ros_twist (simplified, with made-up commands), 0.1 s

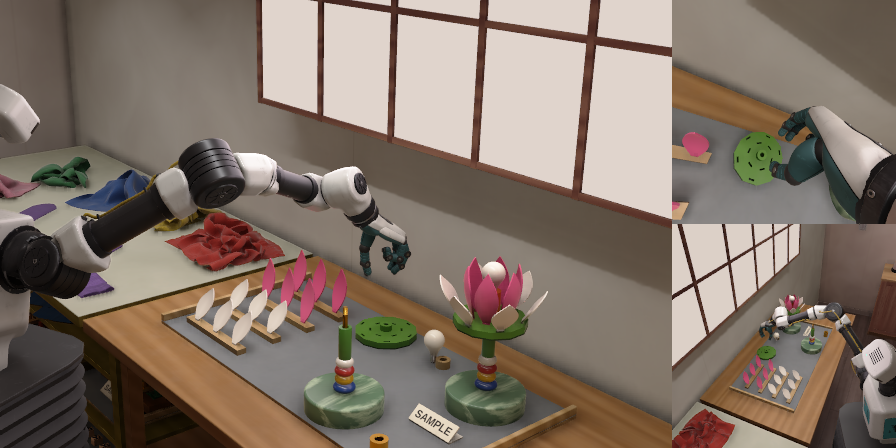R 582 -585 164, 2 8 -100, 79 -61 -3, 42, tips 15 18 124, 23 76 125, 6 75 125, -10 40 66, -21 39 60. Base. Camera -1122 -1362 915, 84 43 -33, 46 -89 1

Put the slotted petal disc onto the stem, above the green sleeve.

twist: {linear: {x: 0.016, y: -0.029, z: -0.215}, angular: {x: -0.18, y: 0.05, z: -0.36}}
gripper: {position: 0.042}
thumb: {thumb_x: 0.000, thumb_y: 0.000, thumb_z: 0.000}
index: {index_x: 0.000, index_y: 0.000, index_z: 0.000}
middle: {middle_x: 0.000, middle_y: 0.000, middle_z: 0.000}
ring: {ring_x: 0.000, ring_y: 0.000, ring_z: 0.000}
little: {little_x: 0.000, little_y: 0.000, little_z: 0.000}
cmd_vel: {linear: {x: 0.000, y: 0.000}, angular: {z: 0.00}}
